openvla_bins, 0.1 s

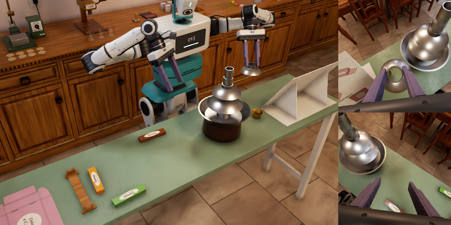R 25 -124 1348, 40 86 32, -51 50 -70, 76. L 409 -240 1545, 6 100 8, -99 7 -12, 43. Base. Camera 1017, 0 -81 -59

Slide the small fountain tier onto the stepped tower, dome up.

128 128 128 128 128 128 152 119 124 112 127 129 129 67 128 128 128
